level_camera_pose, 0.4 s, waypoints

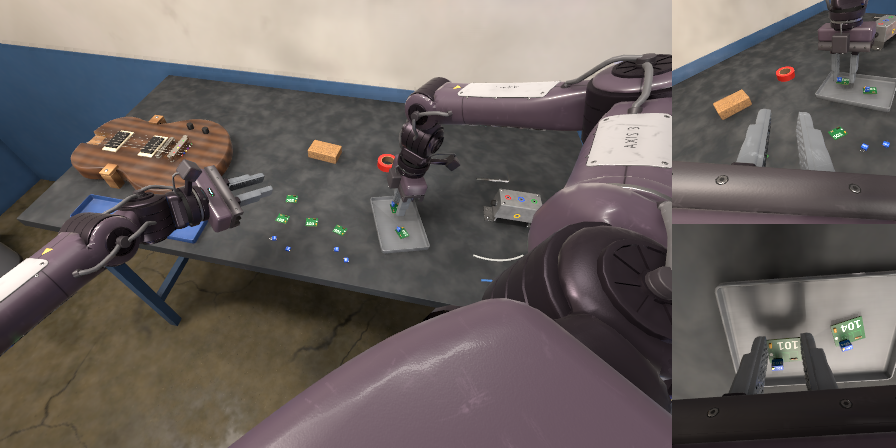R 159 606 524, -7 100 -2, 13 -1 -99, 29. L -147 453 445, 73 28 63, 56 28 -78, 23. Camera 1492, 0 79 61, 100 0 0
R540652381493600498513499401029 L463613361573528563556528422023

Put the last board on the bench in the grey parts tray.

R540656381494600499511500401000
